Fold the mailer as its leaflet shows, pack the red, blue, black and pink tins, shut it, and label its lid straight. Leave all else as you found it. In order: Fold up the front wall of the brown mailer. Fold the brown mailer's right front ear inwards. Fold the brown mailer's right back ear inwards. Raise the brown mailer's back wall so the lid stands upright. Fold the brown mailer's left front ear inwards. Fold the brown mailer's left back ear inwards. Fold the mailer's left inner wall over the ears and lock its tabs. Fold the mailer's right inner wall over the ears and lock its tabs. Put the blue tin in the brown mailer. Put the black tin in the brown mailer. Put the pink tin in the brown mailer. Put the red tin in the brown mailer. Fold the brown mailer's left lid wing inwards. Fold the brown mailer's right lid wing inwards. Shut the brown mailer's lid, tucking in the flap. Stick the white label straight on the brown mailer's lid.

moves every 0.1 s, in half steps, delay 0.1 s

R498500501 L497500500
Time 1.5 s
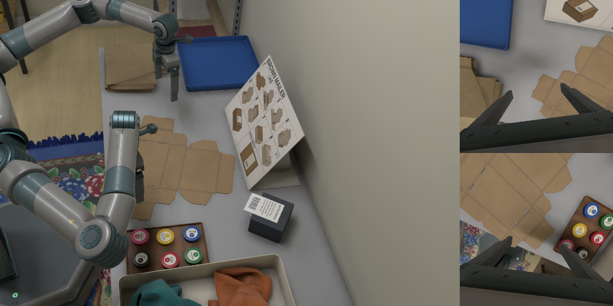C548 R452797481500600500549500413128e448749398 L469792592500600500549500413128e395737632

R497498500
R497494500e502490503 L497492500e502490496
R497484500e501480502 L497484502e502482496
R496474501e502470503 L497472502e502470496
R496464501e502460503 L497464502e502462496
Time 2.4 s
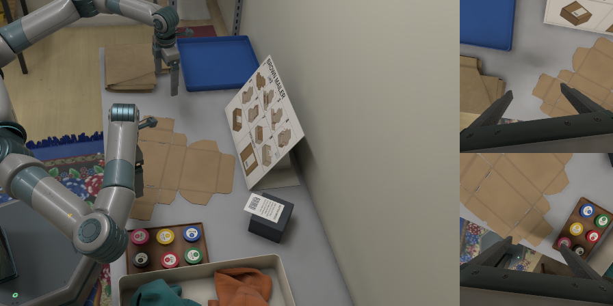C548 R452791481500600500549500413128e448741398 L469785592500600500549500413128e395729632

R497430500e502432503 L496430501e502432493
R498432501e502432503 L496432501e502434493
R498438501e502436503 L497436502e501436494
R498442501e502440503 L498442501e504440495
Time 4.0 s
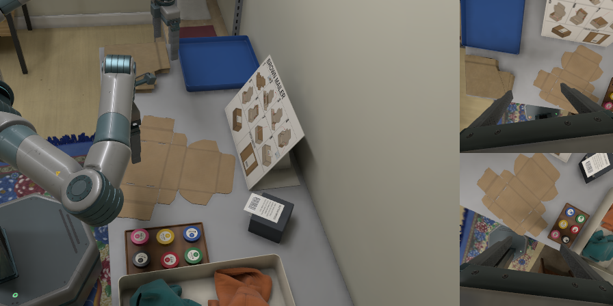C548 R452750481500600500549500413128e448702399 L470744592500600500549500413128e395690632

R498436501e502434503 L496438501e504434495
R497436502e502434503 L497436500e502434493
R497440502e502436503 L496438501e504438495
R496440501e502436503 L497440500e504438495
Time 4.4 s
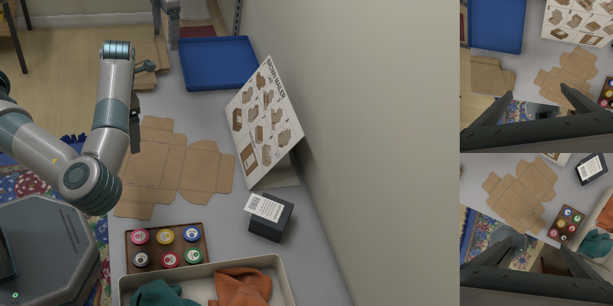C548 R452740481500600500549500413128e448693399 L469734592500600500549500413128e395680632

R497438500e502436503 L496438501e504438495
R497438500e501434502 L496440501e504436495
R497438500e502434503 L496438501e504436495
R497440502e502434503 L496440501e504436495
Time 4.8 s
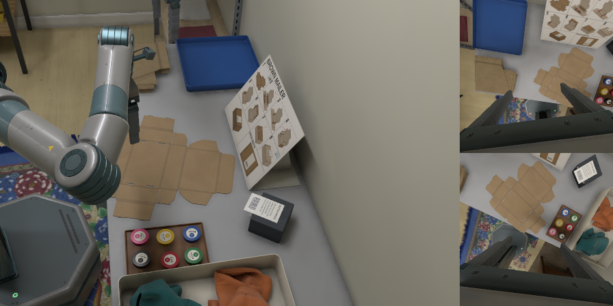C548 R452730481500600500549500413128e448683399 L469724592500600500549500413128e395671632

R497444502e502436503 L497444502e504438495
R497450502e501440502 L497450502e502442496
R496458501e501448502 L497458502e503452498
R497470500e501462502 L497468500e504462495
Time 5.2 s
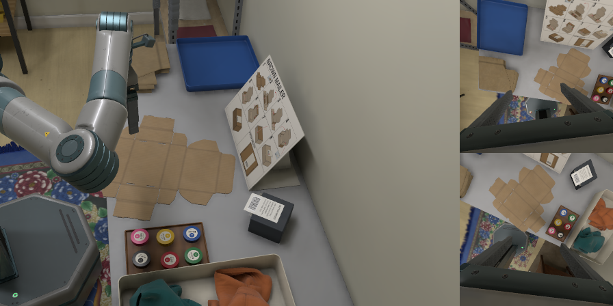C548 R452721481500600500549500413128e448673399 L469715592500600500549500413128e395661632

R497480500e501474502 L497480500
hold
hold
hold
